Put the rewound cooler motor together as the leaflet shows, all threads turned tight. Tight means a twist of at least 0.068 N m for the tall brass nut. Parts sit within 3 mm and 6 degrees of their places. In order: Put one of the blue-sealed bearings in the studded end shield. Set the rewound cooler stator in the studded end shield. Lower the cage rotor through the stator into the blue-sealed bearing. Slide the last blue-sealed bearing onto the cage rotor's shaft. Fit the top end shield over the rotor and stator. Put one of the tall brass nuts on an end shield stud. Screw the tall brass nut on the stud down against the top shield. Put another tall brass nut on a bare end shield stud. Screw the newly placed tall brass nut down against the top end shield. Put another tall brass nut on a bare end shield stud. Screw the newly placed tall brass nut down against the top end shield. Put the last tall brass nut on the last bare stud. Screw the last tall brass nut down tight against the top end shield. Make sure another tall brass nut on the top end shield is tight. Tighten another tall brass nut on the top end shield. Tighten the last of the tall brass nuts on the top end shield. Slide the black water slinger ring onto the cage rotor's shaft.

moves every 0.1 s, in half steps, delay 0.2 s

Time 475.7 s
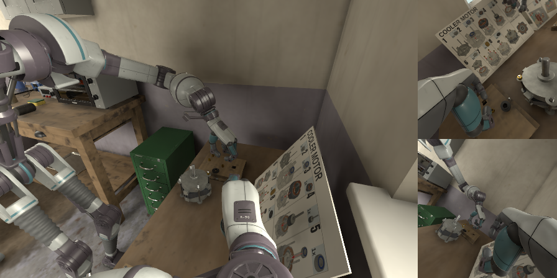C531 R510592325507582556510443582019t524531633i525586635m508554593e399575262 L509618410497600502419497559009t524462633i526421635m508446593e433558526

hold
hold
hold
L500500500
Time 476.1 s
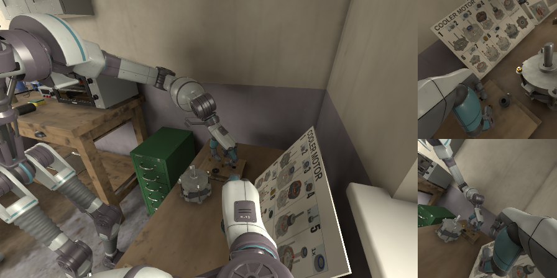C531 R510592325507582556510443582019t524531633i525586635m508554593e399575262 L509622411497600502419497559009t524462633i526421635m508446593e431560526

L500504500
L500510500e504496499
L502512500
L502512500500502500500
L500512500
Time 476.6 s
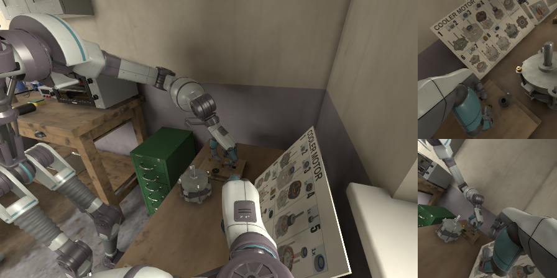C531 R510592325507582556510443582019t524531633i525586635m508554593e399575262 L509623411498600502419497559009t524462633i526421635m508446593e432560526

L500514500
L500512500
L500508500
hold
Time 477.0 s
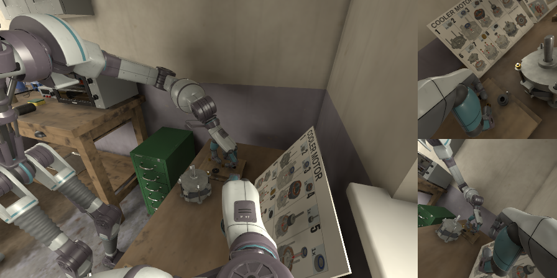C531 R510592325507582556510443582019t524531633i525586635m508554593e399575262 L509626411497600502420497560009t524462633i526421635m508446593e432560525

hold
Lt500499500i500501500
Lt500495500i500505500
hold
Lt500496500i500505500
Lt500497500i501505500
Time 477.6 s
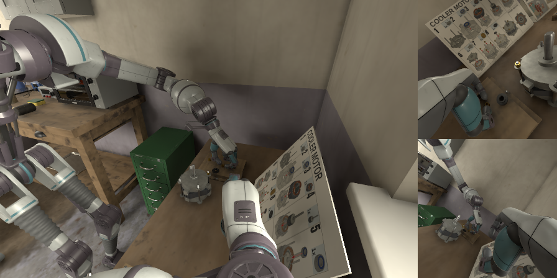C531 R510592325507582556510443582019t524531633i525586635m508554593e399575262 L509627411498600502420497560006t524461633i526423635m508446593e432561525

Li501505500
Lt500497500i501505500
Lt500496500i500505500
Lt500500499i500501499
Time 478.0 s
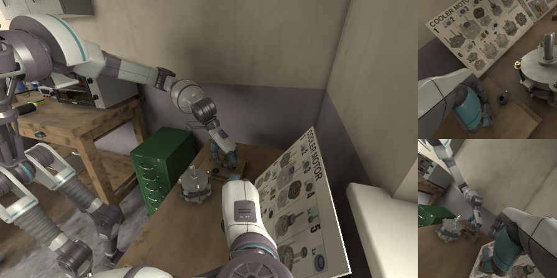C531 R510592325507582556510443582019t524531633i525586635m508554593e399575262 L509627411498600502420497560000t524456633i527429636m508446593e432561525

Lt500498498i500503498m500500499
Lt501497498m500500496
Lt501495498i501504498
Li501505498m500500496
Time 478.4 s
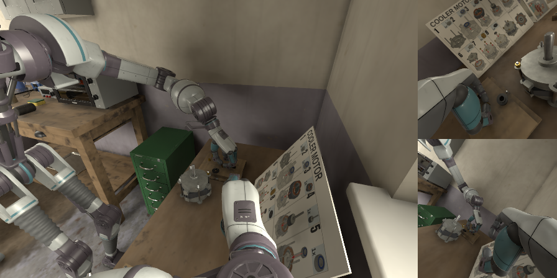C531 R510592325507582556510443582019t524531633i525586635m508554593e399576262 L509627411498600502420497560000t524456633i527431635m508446592e432561525

Lt501494498m500500496
Li501506497m500500496
Lt501493497m500500496
L500498500
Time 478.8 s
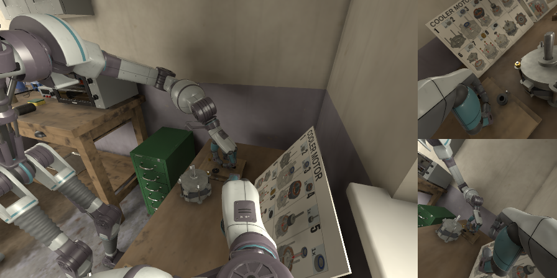C531 R510592325507582556510443582019t524531633i525586635m508554593e399575262 L509627411498600502420497560000t524456633i527431636m508445588e432561525

L500494500m500500496
L500486500
L500478500i501507497m500500497
L497470496m500499498
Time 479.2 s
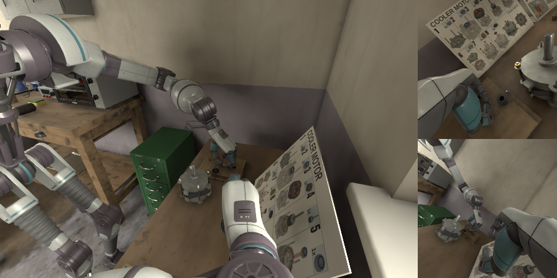C531 R510592325507582556510443582019t524531633i525586635m508554593e399576262 L509626411498600502420497560000t524456633i527431636m508445583e432560525

L491462491
L474456477t501495498i501505497m500499499
L458454464t501497499i501503498
L442450450m500500502
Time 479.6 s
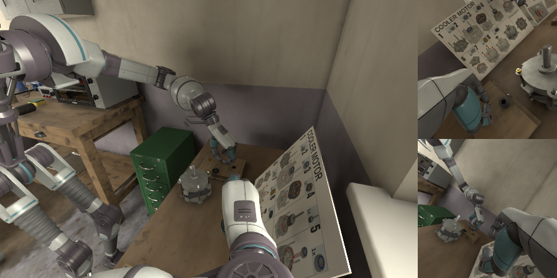C531 R510592325507582556510443582019t524531633i525586635m508554593e399575262 L508620410498600502420497560000t524456633i527432636m509444579e432559526

L437446445t501496498m500501502
L435442441502498500500i500504498
L433444441t500495497e530506467
L432444439t501494497i501505497m500500499
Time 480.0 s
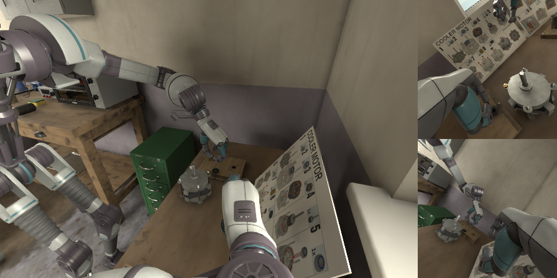C531 R510592325507582556510443582019t524531633i525586635m508554593e399576262 L498610401498600502420497560000t524456634i528432636m508444580e434559523

L435444441500500502500i501506497m500499498
L430450439t501493497i501506496
L430458439
L435494445
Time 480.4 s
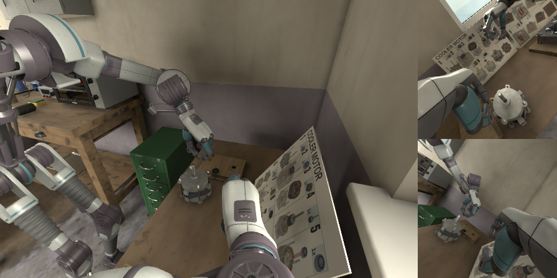C531 R510592325507582556510443582019t524531633i525586635m508554593e399575262 L486600391498600502419497559000t524456633i527432636m509445580e441562516

L447534455500500500500
L468562472e493536481
L486564488e487526496
L496554499e484518504
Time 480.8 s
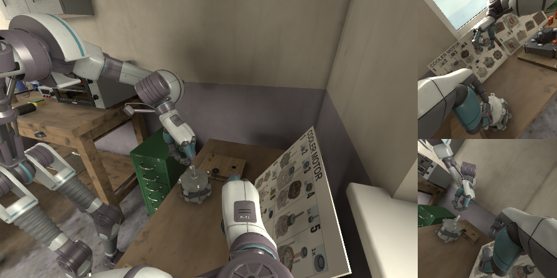C531 R510592325507582556510443582019t524531633i525586635m508554593e399575262 L472595379498600502419497559000t524456634i527431636m508444579e445568506

L498540500e487514506
L500520500
L500508500
hold
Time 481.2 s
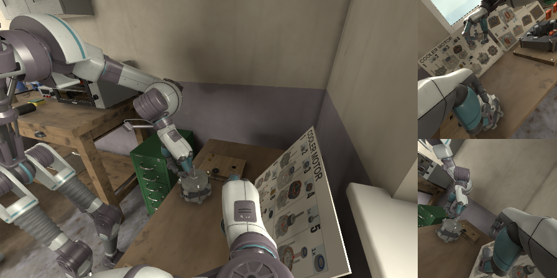C531 R510592325507582556510443582019t524531633i525586635m508554593e399575262 L469608377498600502419497559000t524456634i527431636m508444579e443573505

hold
L502506502
L504510501
hold
L500504500
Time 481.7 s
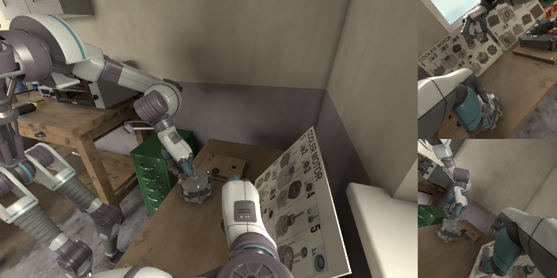C531 R510592325507582556510443582019t524531633i525586635m508554593e399575262 L469609377498600502419497559000t524456634i527431636m508444579e442573506

L500504500
L500506500
hold
hold
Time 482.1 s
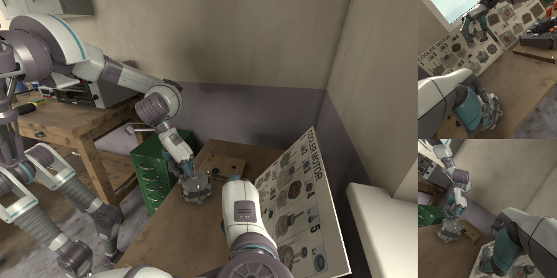C531 R510592325507582556510443582019t524531633i525586635m508554593e399576262 L470610377498600502419497559000t524456634i527431636m508444579e442573506

Lt501494497i501506497
Lt501496498i501504498
Lt500497498i500503498m500501501
L500498500m500501502
